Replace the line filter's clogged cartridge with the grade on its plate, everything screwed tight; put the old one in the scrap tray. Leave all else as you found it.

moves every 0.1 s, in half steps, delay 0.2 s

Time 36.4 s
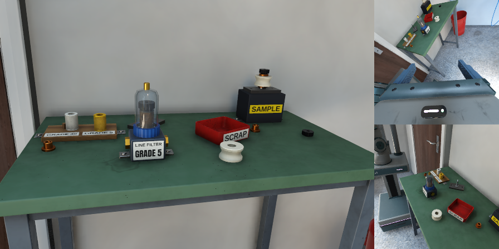C518 R421512270546555570570526433110e364431296

hold
R508502518494488490500
R523508549484470477500
R536512576475454464500
R543514593469442453500
R547516600468436447500
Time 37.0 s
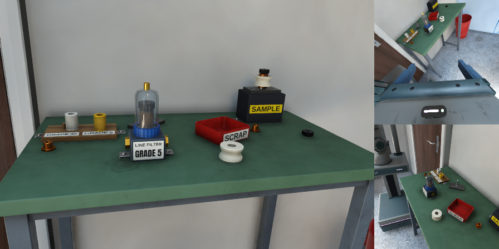C518 R424513277542555572581513443110e364431297

R549518599468434447500
R549518599466436448500
R549518599466436448500
R549518599466436448500
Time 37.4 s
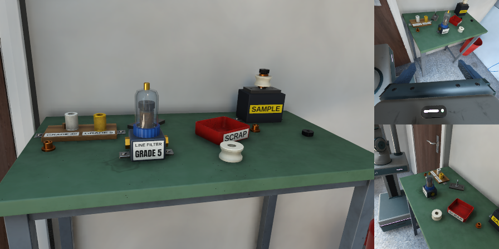C518 R434517298529560575594470488110e364431302

R552518595468436447500
R552518595468436447500
R552520595466436448500
R554518596466436448500
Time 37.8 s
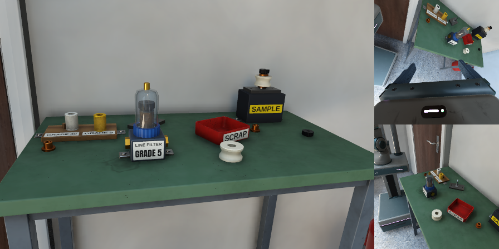C518 R445521319519569570569440540110e366431304

R556518595468436447500
R556518595468436447500
R556518595468436447500
R559516595467436445500
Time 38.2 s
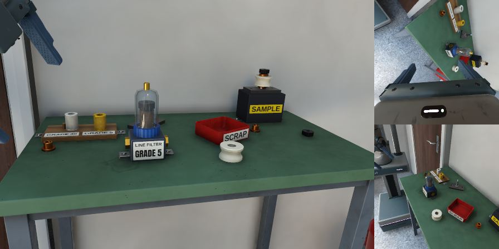C518 R456525339516578560516438577110e372431305

R560516594467438445500
R559514595468438447500
R559514595468438447500
R551512582473446456500
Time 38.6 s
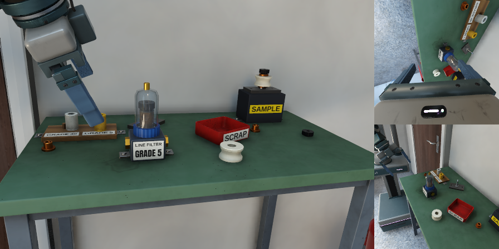C518 R468529360523584548457464583110e382434306

R537508562480462468500
R525504536487476477500
R515502519492486486500
R508502507
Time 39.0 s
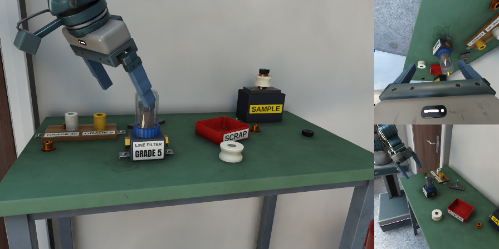C518 R478531375531585542425495566110e393437311

hold
hold
hold
hold
R503496510499528510496
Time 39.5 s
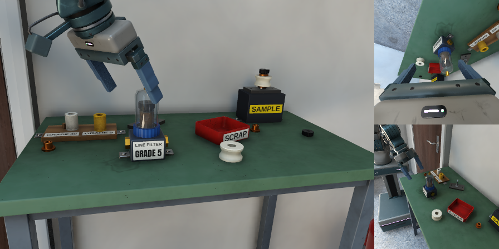C518 R479532377533585541422500562110e395438312

R504494519498556522491
R502492529498572529500
R505492525497580531495e507512558
R505490525497584531500
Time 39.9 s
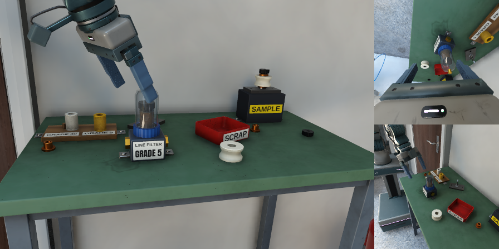C518 R479531380533589532441493581101e394438318

R503492526497584531495
R501492527497584531500
R500494525495584532495
R499498523498582533500
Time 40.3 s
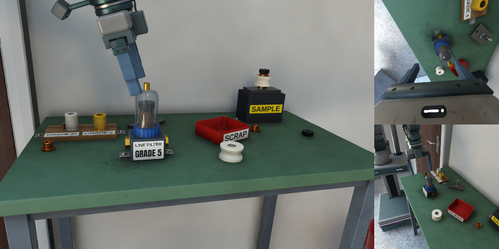C518 R480529385524596511500488599091e397442330

R499504523499584531495
R500510521499588523500
R502514520500592516496
R503520514502598508500
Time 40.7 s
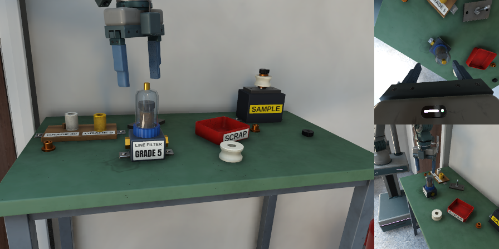C518 R480529390505600500560497580081e405450342

R506528510501602502496
R507536508500602500500
R506540506499602498495
R506540503499602498500
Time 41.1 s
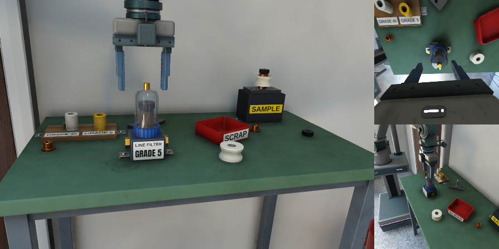C518 R481534393499600500598501520073e408456349

R505538502499596498495
R504538500500564500500
R503536501502528499500
R500524500
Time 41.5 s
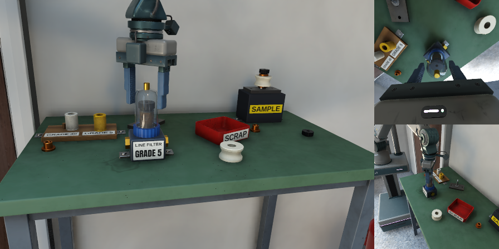C518 R482542394499600499587501451063e407460355

R498514501500500500460
R498506501500498500460
R500504500500500500490
R500504500500500500490
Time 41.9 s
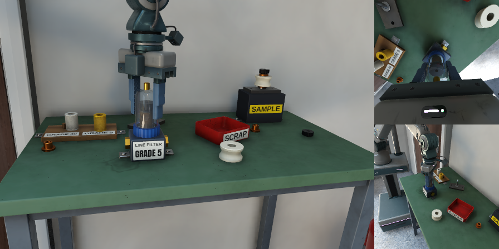C518 R482547394499600500584501446048e408461357

R500504500500498500490
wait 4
R500502500500452500500
R498500501500406500500
R498500501500384500500
R498500501500382500500
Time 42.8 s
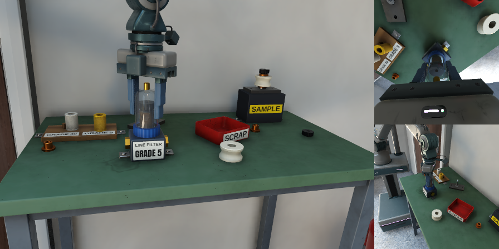C518 R482547394499600500594501465048e408461356

R498500501500382500500
R498500501499382503500
R497500502499384503500
R497500502499384503500
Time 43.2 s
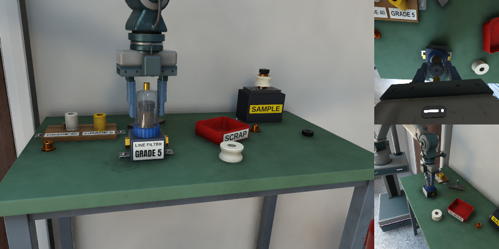C518 R483547394500600500588500548048e411460351

R497500502499384503500
R497500502499384503500
R496500500499384503500
R496500500498384501500
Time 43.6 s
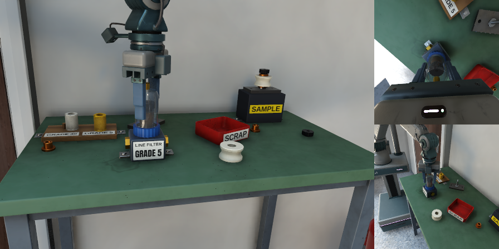C518 R483546394500600500523500597048e415460346

R496500500498384501500
R496500500498384501500
R496500500498384501500
R496500500498384501500
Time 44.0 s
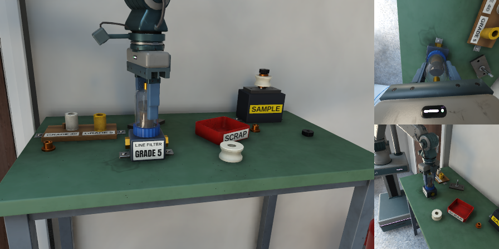C518 R483546394500600500442500582048e418460341

R496500500498384501500
R496500500498384501500
R497500502498384501500
R497500502498384501500
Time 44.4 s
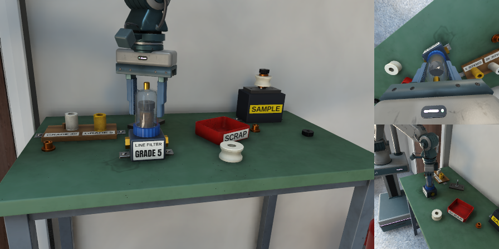C518 R483546394499600500401499511048e422461337

R497500502500384500500
R497500502500384500500e523516476
R497500502500384500500
R497500502500384500500
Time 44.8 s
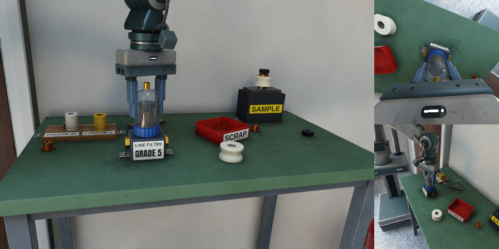C518 R483546394499600500426499433048e426463332

R498500504500384500500
R498500504500392500500
R498500504500430500500
hold
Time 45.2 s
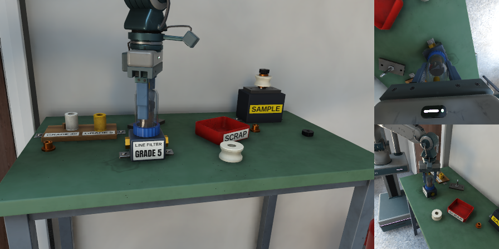C518 R483546394499600500501500400048e430467327

hold
hold
R500500500
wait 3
R500500500
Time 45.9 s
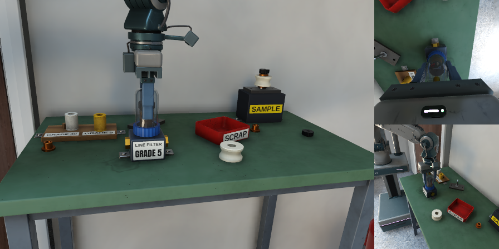C518 R483546394499600500521500402048e432468326

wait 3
R500500500500500500510
hold
R500500500
hold
R500500500500510500500
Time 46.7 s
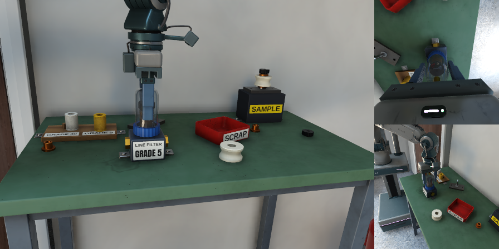C518 R483546394499600500522500402058e432468326

R497502499500550500500
R495504498500590500500
R496502500500608500500
R500500500500612500500
